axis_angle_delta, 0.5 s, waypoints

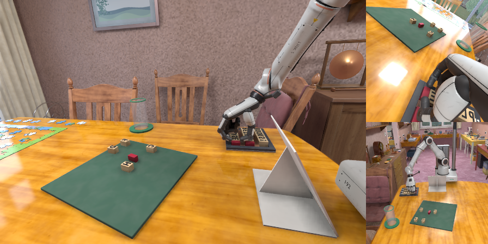R 423 -351 25, -1 17 -98, 100 6 0, 15, tips 24 41 155, 24 92 157, 9 62 98, -14 57 87, -31 57 78. Base. Camera 471 361 376, 23 -91 -35, -97 -23 -4

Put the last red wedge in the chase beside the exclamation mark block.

position: 0.1 0.1 1.3; gripper: 2.1; thumb: 0.0 -0.4 0.0; index: 0.0 0.3 -0.1; middle: 0.0 0.0 0.7; ring: 0.0 0.0 0.5; little: 0.1 -0.1 0.5
base: 0.0 0.0 0.0
